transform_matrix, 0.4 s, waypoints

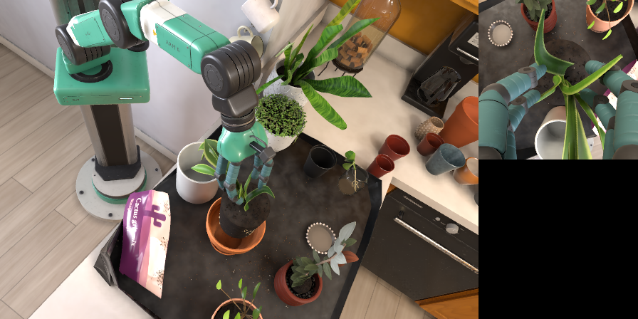R 654 348 320, 39 23 -89, 40 -91 -6, 42, tips 18 -20 150, 18 38 149, -18 35 150, -18 -31 150. Camera 916 149 891, -47 28 -84, 21 96 20
matrix: 0.828 0.402 0.391 0.654 0.333 -0.914 0.233 0.348 0.451 -0.063 -0.890 0.320; gripper: 0.042; thumb: 0.018 -0.020 0.150; index: 0.018 0.038 0.149; middle: -0.018 0.035 0.150; ring: -0.018 -0.031 0.150

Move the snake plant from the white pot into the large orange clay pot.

matrix: 0.738 0.587 0.333 0.654 0.506 -0.808 0.303 0.349 0.447 -0.054 -0.893 0.270; gripper: 0.028; thumb: 0.018 -0.007 0.146; index: 0.018 0.025 0.148; middle: -0.018 0.025 0.149; ring: -0.018 -0.024 0.149
